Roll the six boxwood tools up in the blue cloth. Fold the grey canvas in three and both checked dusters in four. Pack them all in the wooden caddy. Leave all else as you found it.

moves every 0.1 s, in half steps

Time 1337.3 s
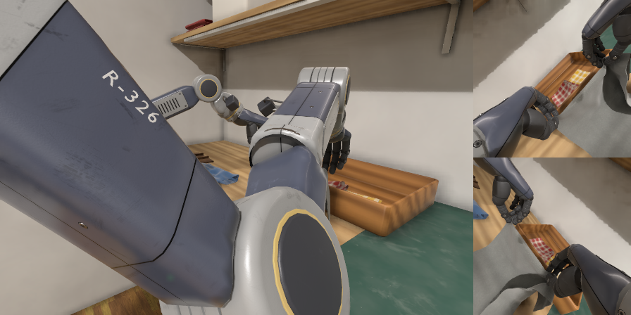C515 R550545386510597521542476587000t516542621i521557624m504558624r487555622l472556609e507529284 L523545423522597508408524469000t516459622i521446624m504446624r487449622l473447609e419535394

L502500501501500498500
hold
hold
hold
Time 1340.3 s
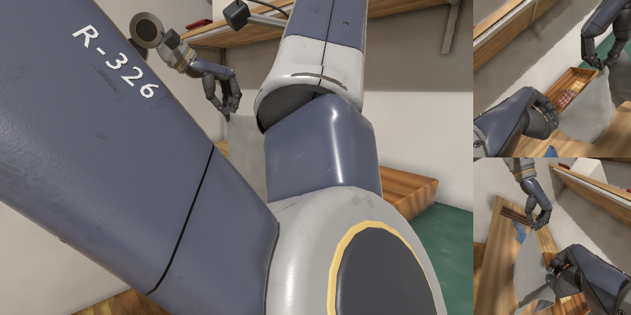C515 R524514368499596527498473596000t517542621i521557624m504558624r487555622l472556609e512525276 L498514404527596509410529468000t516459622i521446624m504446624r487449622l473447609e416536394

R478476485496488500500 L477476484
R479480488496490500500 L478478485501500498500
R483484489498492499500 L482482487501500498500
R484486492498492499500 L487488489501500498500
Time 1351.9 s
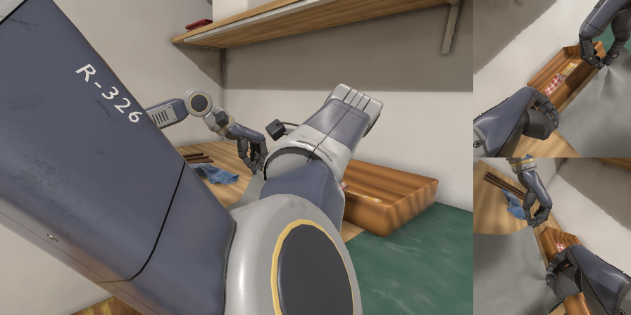C515 R543555382502598521507479598000t517542621i521557624m504557624r487555622l472556609e506529281 L517555418520598507408521468000t516459622i521446624m504446624r487449622l473447609e412539389

R505488504500486500500 L505488503
R507486508500482500500 L508486506
R509486509500478500500 L510486507
R510486507500476500500 L510486507
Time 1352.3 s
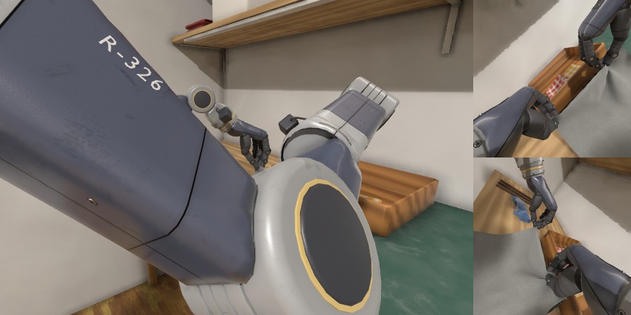C515 R545553383499598520496480598000t517542621i521557624m504557624r487555622l472556609e510524284 L519552419520598507408521468000t516459622i521446624m504446624r487449622l473447609e415537391

R510488507500476500500 L510488507
R509490509500476500500 L509490509
R510490512498476499500 L511490510
R510492512495476497500 L512492508
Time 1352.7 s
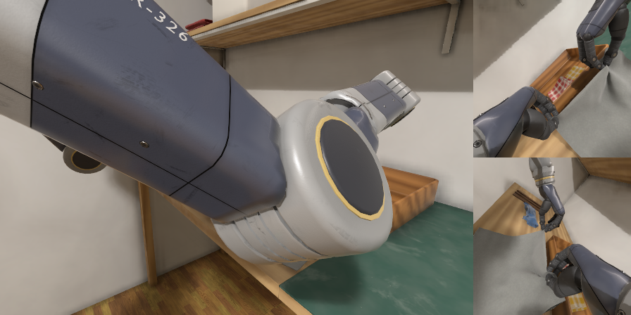C515 R548550386495598519475480595000t517542621i521557624m504557624r487555622l472556609e514516292 L522550421520598507408521468000t516459622i521446624m504446624r487449622l473447609e417535393

R510492512493476497500 L510494507
R506494510492480498500 L508494506
R504494506495486497500 L506496505
R501496503496492498500
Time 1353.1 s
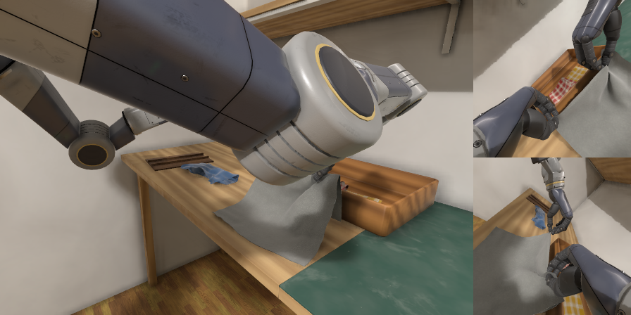C515 R550549388494599513461486591000t517542621i521557624m504557624r487555622l472556609e516505301 L524549423520598507408521468000t516459622i521446624m504446624r487449622l473447609e419533395

hold
R497498496
Ri499497499
hold
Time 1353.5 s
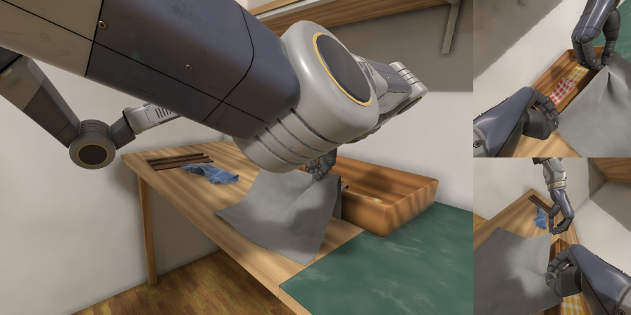C515 R550549388494599512460486590000t517542621i521557624m504557624r487555622l472556609e516504303 L524549423520598507408521468000t516459622i521446624m504446624r487449622l473447609e419533395

hold
hold
hold
hold
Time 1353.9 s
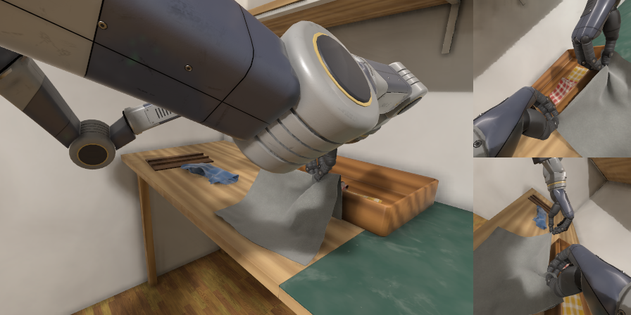C515 R550549388494599512460487591000t516542621i520557624m504557624r487555622l472556609e516504303 L524549423520598507408521468000t516459622i521446624m504446624r487449622l473447609e419533395

hold
hold
hold
hold
R494496495 L493496492500498500500
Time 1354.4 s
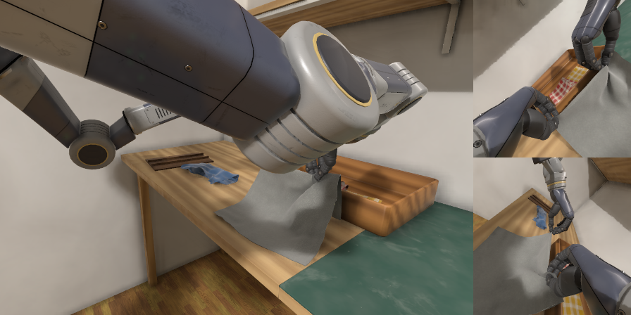C515 R550549388494599512460486591000t516542621i520557624m504557624r487555622l472556609e516504303 L524549423520598507408521468000t516459622i521446624m504446624r487449622l473447609e419533395

R489494490 L485496486
R486494487502502501500 L477496482501496498500
R485494486502504501500 L476496481501496498500
R485496486 L475494479501496498500
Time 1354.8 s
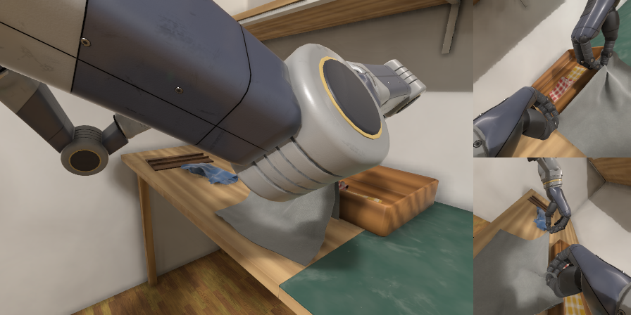C515 R547548386494599513461486591000t516542621i520557624m504557624r487555622l472556609e516508298 L520548420521598508409522465000t516459622i521446624m504446624r487449622l473447609e416536392

R485496486500502500500 L473496478501496498500
R483498485500502500500 L473498478502496496500
R481498484500504500500 L475498479502498496500
R479500483 L475500479503498495500
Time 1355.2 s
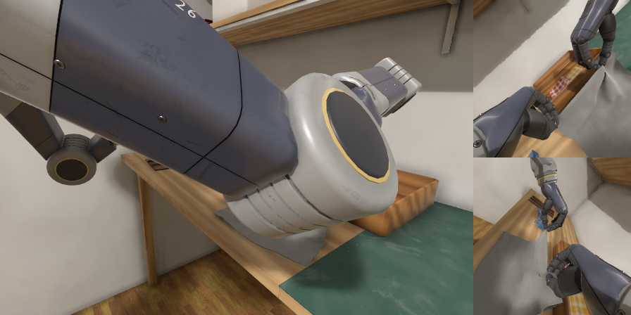C515 R544548383495599513464486592000t516542621i520557624m504557624r487555622l472556609e515513293 L514548415523597510410525464000t516459622i521446624m504446624r487449622l473447609e411541387

R477502482500502500500e497518474 L473502478503498493500
R474504481500504500500 L473506478504500491500
R475506479 L475506479503500490500
R475506479500502500500 L475508479502500492500
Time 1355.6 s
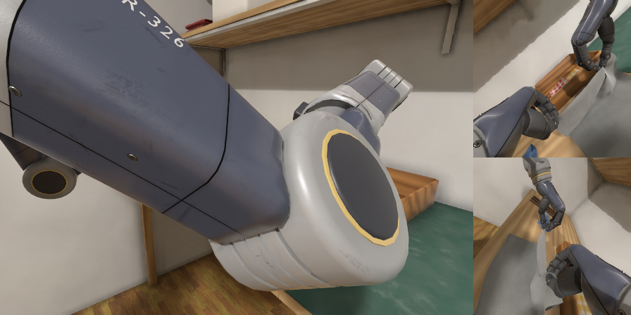C515 R539549379495599513465486593000t516542621i520557624m504557624r487555622l472556609e514519287 L509549410530595512413532464000t516459622i521446624m504446624r487449622l473447609e405546380

R477508480 L475510479503500495500
R475510479 L475512479503500495500
R476512477 L476514477502500496500
R476516477 L476516477502500496500
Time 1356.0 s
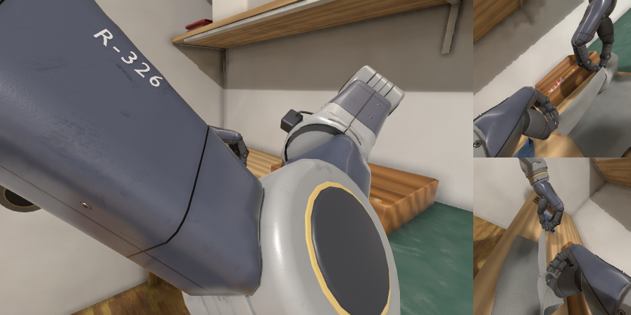C515 R534552374495599513466486593000t516542621i520557624m504557624r487555622l472556609e510524281 L504552406533593514414536464000t516459622i521446624m504446624r487449622l473447609e398549371

R477516480 L477516480
R481514484 L479514483501500498500
R486510487 L485510486
R491504491
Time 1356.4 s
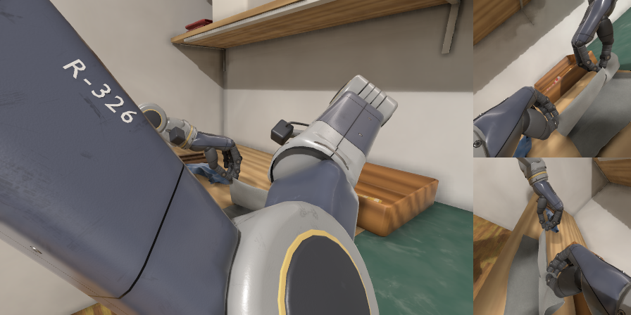C515 R530555371495599513466486593000t516542621i520557624m504557624r487555622l472556609e507528278 L500555403535593514414537464000t516459622i521446624m504446624r487449622l473447609e393550364

L496500498
hold
hold
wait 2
R492508494 L493508492
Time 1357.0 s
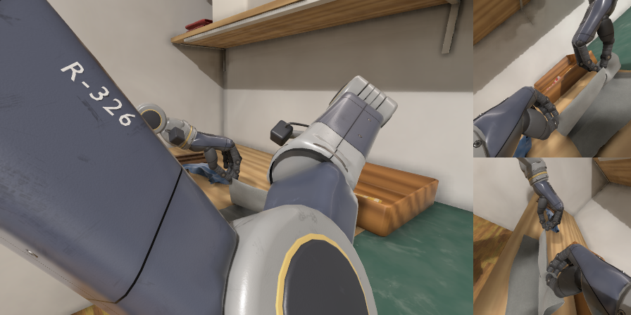C515 R530555371495599513466486593000t516542621i520557624m504557624r487555622l472556609e507529278 L500555403534593514414537464000t516459622i521446624m504446624r487449622l473447609e393550363

R485516486 L485518486
R480522481 L480522481
R478524481 L478524481
R479526483 L479526483
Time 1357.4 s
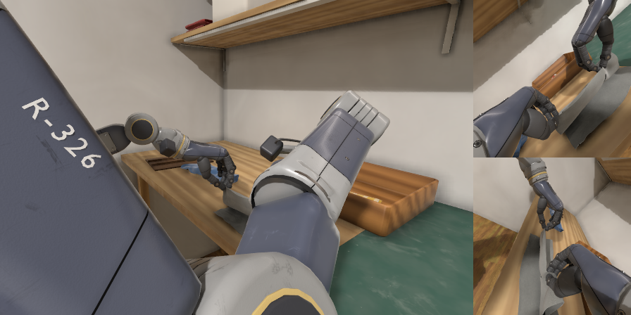C515 R526560367495599513466486593000t516542621i520557624m504557624r487555622l472556609e503533274 L496561399534593514414537464000t516459622i521446624m504446624r487449622l473447609e389551356

R483526485 L483524485
R486524487e487510485 L486524487499500502500
R486524487 L488524488497500505500
R487522489 L489522490497500505500
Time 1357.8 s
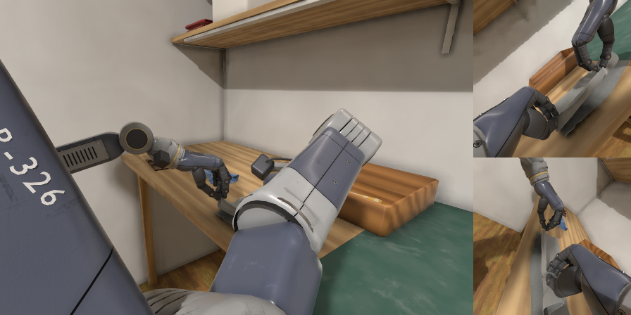C515 R523566364495599513466486593000t516542621i520557624m504557624r487555622l472556609e499536271 L493566396532594513413535464000t516459622i521446624m504446624r487449622l473447609e386550350

R488520492 L491520491498500508500
R492518494 L494518495498500508500
R494518495 L495516496497500507500
R495514496 L495514497497500505500
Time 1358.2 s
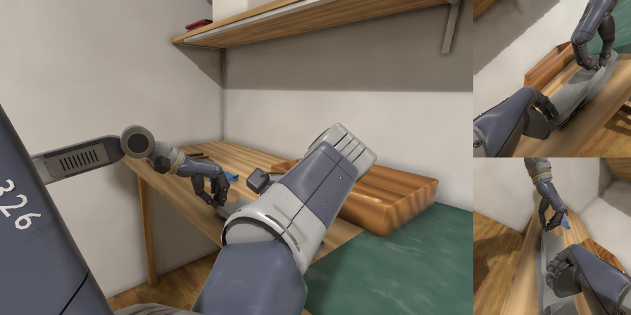C515 R522570363495599513466486593000t516542621i520557624m504557624r487555622l472556609e496538270 L492570395527596511412529463000t516459622i521446624m504446624r487449622l473447609e386550350

R497510496 L496510498498500504500
hold
R498500499
hold
hold
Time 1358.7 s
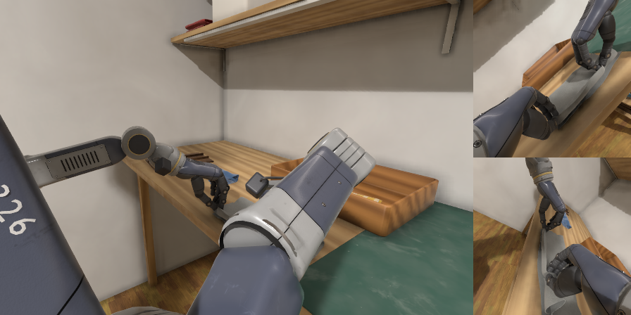C515 R522571363495599513466486593000t516542621i520557624m504557624r487555622l472556609e495538270 L492571395526596511411528463000t516459622i521446624m504446624r487449622l473447609e386550350

R494498495500504500500 L495500496
R487498489500506500500 L491500491
R484500488500508500500 L487498489
R480500486500508500500 L486498489500502500500
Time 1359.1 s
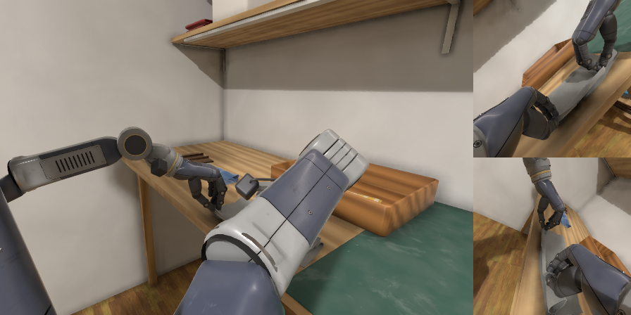C515 R519571361496599514470486594000t516542621i520557624m504557624r487555622l472556609e492540268 L490571393526596511411528463000t516459622i521446624m504446624r487449622l473447609e385550348

R479500483500508500500 L484500488
R479500483500510500500 L484502488
R479502483498510499500 L484500488
R479502483498510499500 L484500488
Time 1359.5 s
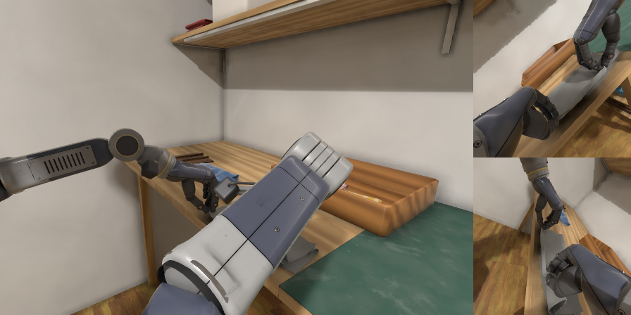C515 R515572357497599513477486596000t516542621i520557624m504557624r487555622l472556609e485544265 L487572390526596510411528464000t516459622i521446624m504446624r487449622l473447609e383549344

R477500482500512500500 L482500487
R476498481500512500500 L482500487
R474500481500514500500 L480500486
R474500481500514500500 L480500486e491492469
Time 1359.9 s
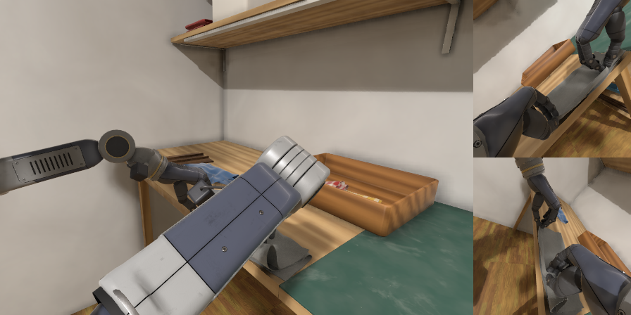C515 R510572353498599514488486598000t516542621i520557624m504557624r487555622l472556609e474548264 L483572387526596510411528464000t516459622i521446624m504446624r487449622l473447609e380548339

R474500481500514500500 L479500488
R477500482500514500500 L481500489
R480500486498512499500 L486500489
R486498489498508499500 L489500490
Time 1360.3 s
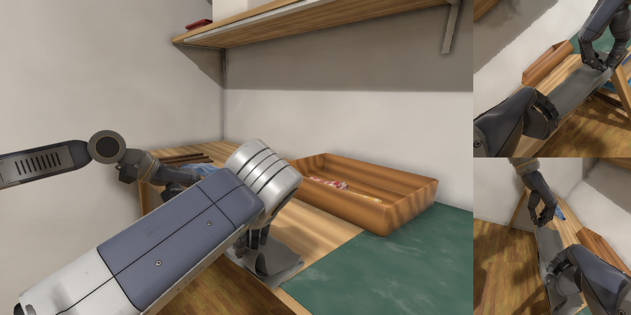C515 R505572350500599514497486599000t516542621i520557624m504557624r487555622l472556609e461550265 L479572385526596510411528464000t516459622i521446624m504446624r487449622l473447609e378546333

R492498494 L494500495
L496500498
hold
hold
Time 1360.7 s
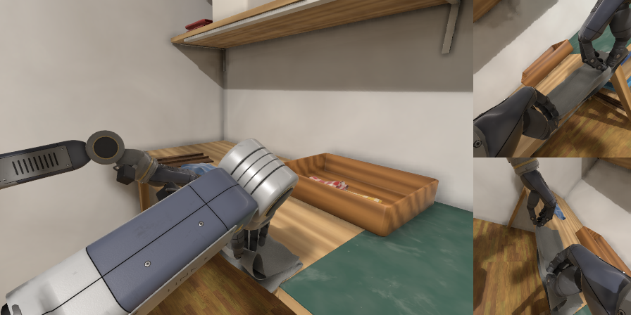C515 R505572349500599514498486599000t516542621i520557624m504557624r487555622l472556609e458550265 L479572385526596510411528464000t516459622i521446624m504446624r487449622l473447609e377545332

R496500498500502500500 L493500497
R495500497500504500500 L488500492501500498500
R494500495500506500500 L486500489502500496500
R494500495500506500500 L486500489502500496500
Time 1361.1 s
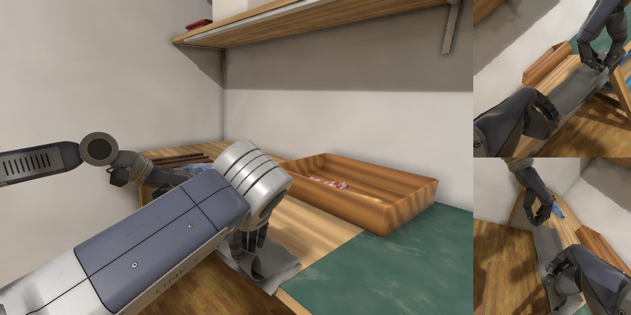C515 R504572349500599514501486599000t516542621i520557624m504557624r487555622l472556609e456551266 L477572383527596511411529464000t516459622i521446624m504446624r487449622l473447609e375544329

R493500497500504500500 L486502491502500496500
R495502497500504500500 L488502492
hold
L496498498
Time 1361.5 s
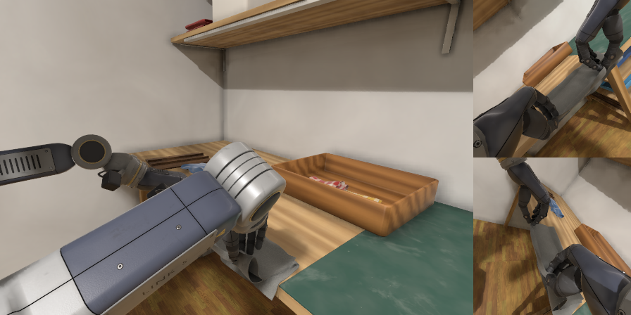C515 R504573349501599514503486599000t516542621i520557624m504557624r487555622l472556609e453551267 L475573382528595511412531464000t516459622i521446624m504446624r487449622l473447609e373542326

hold
R498498499
hold
Rm500499499
Rt500501500i500498500m501500500r500501500l500502500
Rt499494502i500503501m500504501r500506500l500506500
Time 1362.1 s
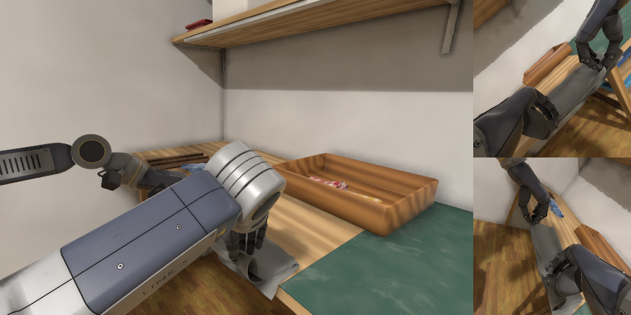C515 R504572349500599514503486599000t516542621i520557624m504557624r487555622l472557609e453551267 L475573382528595511412531464000t516459622i521446624m504446624r487449622l473447609e373542326

Rt499488503i501507501m500507501r500508500l501507500
Rt499487503i501508501m500507501r500509500l500507500
Rr500506500l500507500
hold
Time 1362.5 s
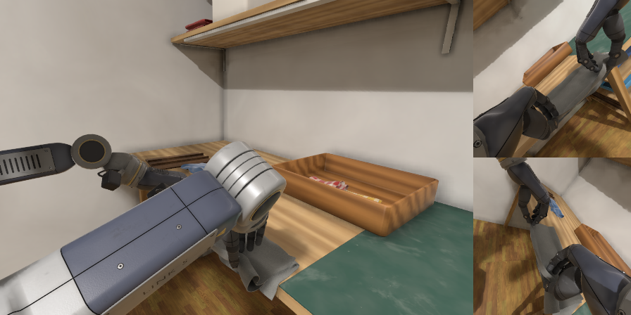C515 R504573349500599514503486599020t515529625i521565625m504565625r487565622l473566609e453551267 L475573382528595511412531464000t516459622i521446624m504446624r487449622l473447609e373542326

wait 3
Rt500499500i500501500m500501500r500501500
R498498499t500493500i500507500m500507500r500507500l500507500
R498496499m500507500
R498494499
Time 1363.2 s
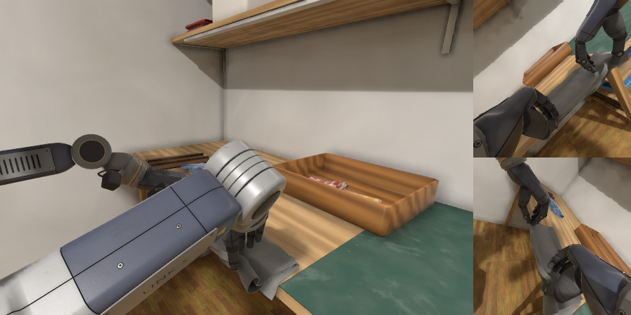C515 R504572349500599514503486599031t515524625i521570625m504570625r487571622l473573610e453551266 L475573382528595511412531464000t516459622i521446624m504446624r487449622l473447609e373542326

R498492499t500499500i499500500m499500500r501500500l500500499
R498488499t500493500i500507500m500507500r500507500l500507500
R498486499t500490500i500510500m500510500r500510500l500510500
R497482496504504500500
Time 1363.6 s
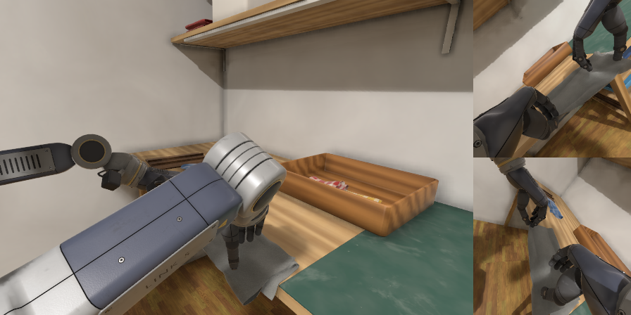C515 R504570348501599514504486599049t515515625i521579625m504579625r487580622l473582610e454551266 L475573382528595511412531464000t516459622i521446624m504446624r487449622l473447609e373542326

R496474494506508501500i500505500
R497470492507510499500
R496470489508512497500
R495476488510512498500
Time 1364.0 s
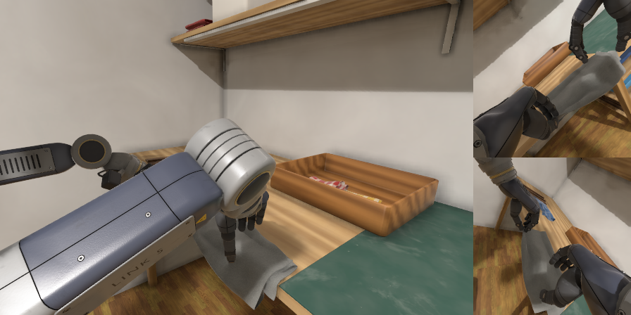C515 R503563347503598520512480597054t515512625i521582625m504582625r487582622l473584609e448550268 L475573382528595511412531464000t516459622i521446624m504446624r487449622l473447609e373542326

R495482488510512498500
R497488492507510499500
hold
Re504500491
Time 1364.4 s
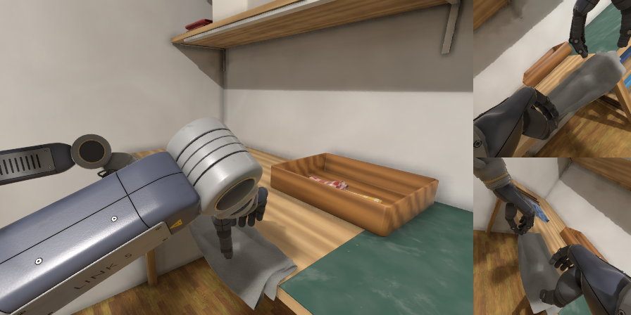C515 R503561346504597524517476595054t515512625i521582625m504582625r487582622l473584609e441550270 L475573382528595511412531464000t516459622i521446624m504446624r487449622l473447609e373542326

hold
Re510502489
hold
Rt500499500i500501500m500501500r500501500e507500490
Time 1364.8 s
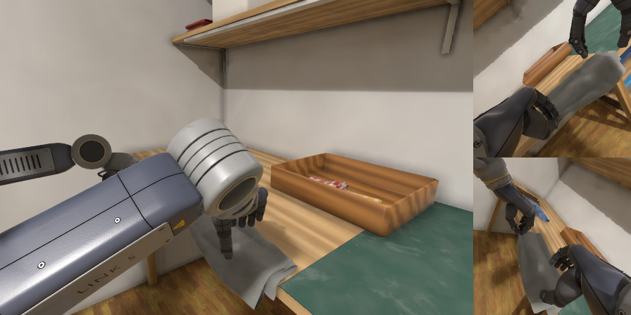C515 R503562346504597524517476596054t515512625i521582625m504582625r487582622l473584609e442550268 L475573382528595511412531464000t516459622i521446624m504446624r487449622l473447609e373542326

R495500496503504499500t500490500i500509500m500509500r500509500l500506500
R491500491507510499500t500489500i500511500m500511500r500511500l500508499
R491500487512514497500
R489500486512516497500l500505498
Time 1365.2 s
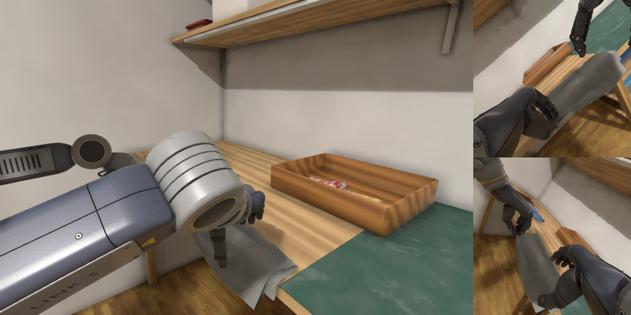C515 R501562344508595530524469592075t515502625i521592626m504592625r487593622l473592608e435548267 L475573382528595511412531464000t516459622i521446624m504446624r487449622l473447609e373542326

R489502486513518495500
R488504488513518495500
R487504485513518495500e435470488
R487504485514518494500e443468475
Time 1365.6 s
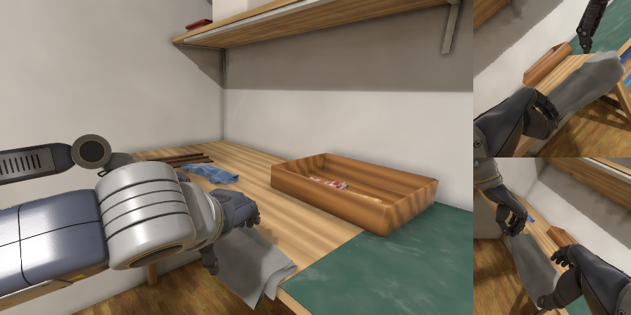C515 R500562342514592537534460585077t515501625i521593625m504593625r487593622l473592608e419542266 L475573382528595511412531464000t516459622i521446624m504446624r487449622l473447609e373542326

R489504486514516494500e451468467
R491506487512516493500e461470466
R493508488512518493500e467472468
R496506489512518495500t500498500i500502500m500502500r500502500l499504498
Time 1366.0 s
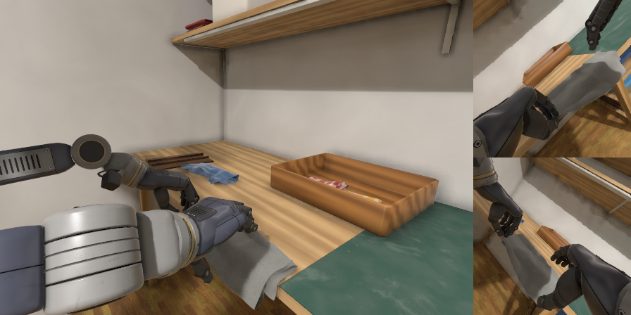C515 R498564339525586544543449574077t515501625i521593625m504593625r487593622l473592608e410535259 L475573382528595511412531464000t516459622i521446624m504446624r487449622l473447609e373542326

R501510489510516494500t500496500i500504500m500504500r500504500l499506498
R504518491510516494500m500504500
R511526492510516494500
R518532491508516493500
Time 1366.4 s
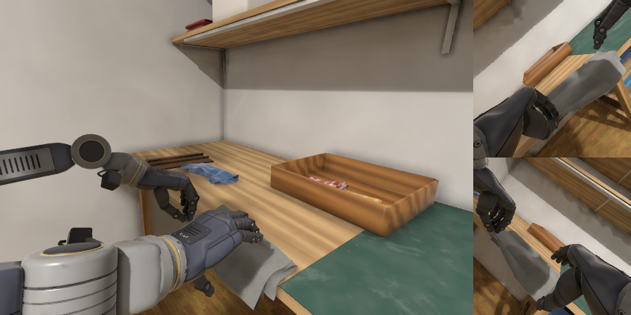C515 R500568337535581547549442565084t515497625i521596625m504597625r487597622l473596607e408532253 L475573382528595511412531464000t516459622i521446624m504446624r487449622l473447609e373542326

R517534493508514493500e529508459
R514534494504512495500e522508477
R514532494504512497500e503504508
R512528495504510495500e483500539
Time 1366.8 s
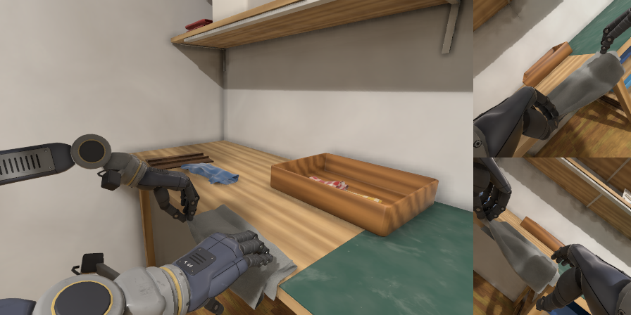C515 R504575336542578546553437557085t515497625i521596625m504597625r487597622l472596606e412534249 L475572382528595512412531464000t516459622i521446624m504446624r487449622l473447609e373542326

R511520496504508495500e476498550
R507508499
hold
hold
